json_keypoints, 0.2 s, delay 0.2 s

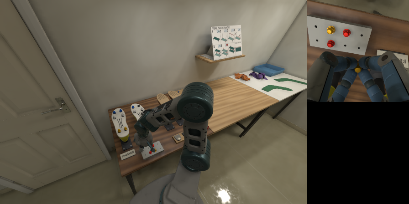R 402 43 111, 18 1 -98, 52 85 10, 10, tips 0 -15 156, 16 0 156, 0 14 156, -16 0 156. Base. Camera 19 130 795, 71 -30 -64, -39 -92 0
{"arm": {"points": [380.7, 42.4, 229.5, 394.4, 30.7, 109.9, 410.1, 56.2, 113.0], "thumb": [0.0, -14.7, 155.7], "index": [15.6, 0.0, 156.2], "middle": [0.0, 14.4, 155.9], "ring": [-15.6, 0.0, 156.1]}, "base": [0.0, 0.0, 0.000]}

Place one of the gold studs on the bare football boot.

{"arm": {"points": [350.6, 41.9, 270.7, 395.1, 34.0, 159.1, 401.6, 52.6, 162.2], "thumb": [0.0, -8.4, 152.7], "index": [2.9, 0.0, 149.9], "middle": [0.0, 2.3, 149.8], "ring": [-2.8, 0.0, 149.8]}, "base": [0.1, 0.0, 0.000]}
